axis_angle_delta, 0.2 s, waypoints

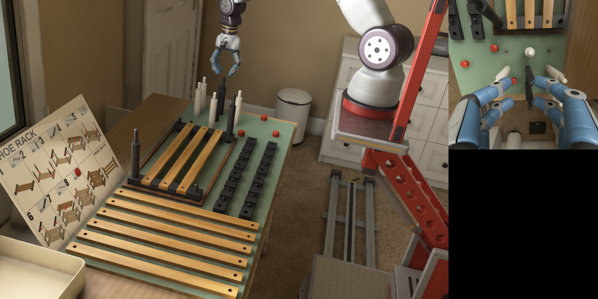R 702 -271 237, -1 0 -100, 100 0 -1, 33, tips 18 -25 147, 18 24 147, -18 24 146, -18 -24 146. Base. Camera 327 1425 855, 17 -86 -49, -96 -25 11

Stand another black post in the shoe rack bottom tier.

position: 1.6 -2.8 -3.2; rotation: -0.88 0.47 0.01 0.8; gripper: 3.3; thumb: 0.0 0.0 0.0; index: 0.0 0.0 0.0; middle: 0.0 -0.1 0.0; ring: 0.0 0.1 0.0
base: 0.0 0.0 0.0
